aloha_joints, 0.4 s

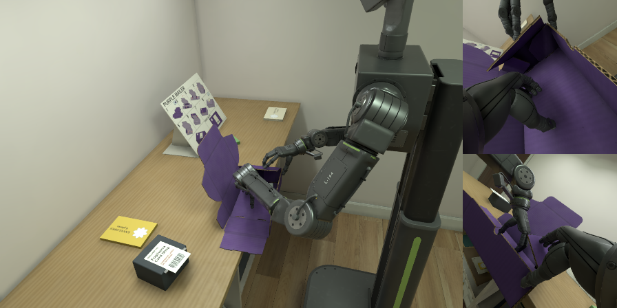R joints -26 17 -17 122 29 -24 -21, 377 -72 885, 44 31 -84, 72 43 54, 75, tips 14 -4 105, 17 84 106, 3 83 105, -11 80 102, -23 80 90. L joints 24 26 -49 91 57 -58 -39, 437 41 814, 0 0 -100, -25 97 0, 60, tips 12 -3 104, 18 -75 105, 4 -75 104, -10 -76 102, -23 -77 91. Torso joints 815. Base. Camera 145 979 1629, 31 -79 -53, -94 -32 -7
[0.418, 0.457, -0.861, 1.584, 0.999, -1.007, -0.683, 0.74, 0.012, -0.003, 0.104, 0.018, -0.075, 0.105, 0.004, -0.075, 0.104, -0.010, -0.076, 0.102, -0.023, -0.077, 0.091, -0.446, 0.300, -0.304, 2.131, 0.505, -0.426, -0.369, 0.93, 0.014, -0.004, 0.105, 0.017, 0.084, 0.106, 0.003, 0.083, 0.105, -0.011, 0.080, 0.102, -0.023, 0.080, 0.090, 0.815, 0.000, 0.000, 0.000]

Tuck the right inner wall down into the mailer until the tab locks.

[0.398, 0.583, -0.794, 1.823, 1.031, -1.080, -0.567, 0.72, 0.013, -0.003, 0.105, 0.018, -0.075, 0.105, 0.004, -0.075, 0.106, -0.010, -0.076, 0.102, -0.023, -0.078, 0.091, -0.440, 0.300, -0.306, 2.124, 0.507, -0.430, -0.373, 0.88, 0.012, -0.001, 0.106, 0.018, 0.084, 0.106, 0.003, 0.083, 0.105, -0.011, 0.079, 0.102, -0.023, 0.080, 0.090, 0.815, 0.000, 0.000, 0.000]
